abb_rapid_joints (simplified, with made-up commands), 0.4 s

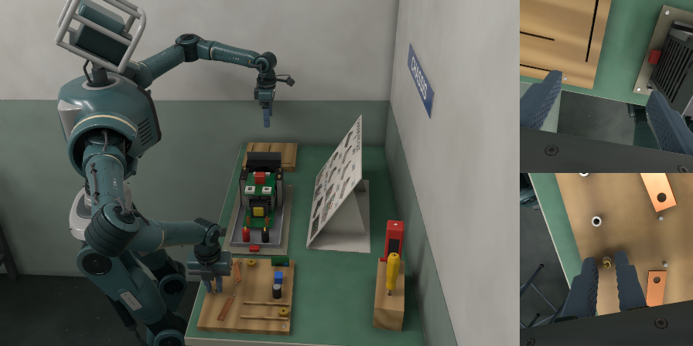R joints 82 84 -123 126 -115 52 -28, 278 -331 18, 4 11 -99, 97 -23 1, 18. L joints 102 49 -105 84 -82 84 -160, 524 298 215, 0 0 -100, -24 -97 0, 84. Torso joints 450. Base. Camera 308 -1383 995, 9 85 -51, 99 -13 -4
T_ROB_R: MoveAbsJ [81.5,83.8,-123.1,126.0,-115.4,52.0,-27.6], v10, fine, tool0;
T_ROB_R: g_MoveTo 18.4;
T_ROB_L: MoveAbsJ [101.8,48.8,-105.4,84.5,-81.6,84.2,-159.6], v10, fine, tool0;
T_ROB_L: g_MoveTo 84.3;
Set_torso [450.5];
Set_base [0.0,0.0,0.0];

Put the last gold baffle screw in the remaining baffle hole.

T_ROB_R: MoveAbsJ [81.6,84.0,-123.0,126.1,-115.3,52.0,-27.8], v10, fine, tool0;
T_ROB_R: g_MoveTo 14.4;
